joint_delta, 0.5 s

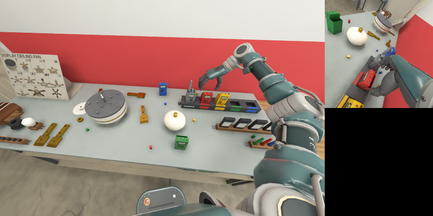R joints 75 56 -63 57 111 -90 -78, 585 -371 956, 0 0 -100, 21 98 0, 74, tips 15 2 124, 21 91 126, 4 91 126, -13 92 121, -27 90 109. Torso joints 661. Base. Head -9 50. Camera 130 -17 1378, 63 -10 -77, -16 -99 0

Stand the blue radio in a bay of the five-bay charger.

R528517482525509515556493t500504500i500497500m500496500r500496500l499500500 B500500500
